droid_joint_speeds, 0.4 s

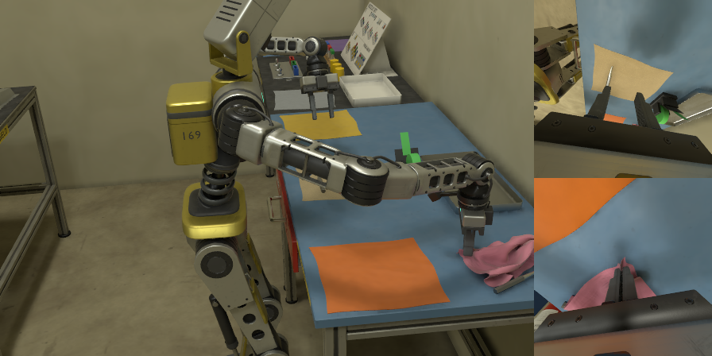R joints 75 38 -84 62 81 -82 39, 557 -298 899, 0 0 -100, 28 96 0, 2. L joints 73 93 -69 128 113 -76 -52, 310 281 1044, 3 -43 -90, 100 8 0, 43. Torso joints 459. Base. Camera 40 -1479 1713, 4 90 -44, 100 -8 -6

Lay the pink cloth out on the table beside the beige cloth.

[0.20, 0.01, 0.09, -0.04, 0.04, -0.26, -0.07, 1.00, -0.02, -0.04, -0.01, -0.04, 0.11, 0.10, -0.06, 0.61, 0.000, 0.000, 0.000, 0.000]
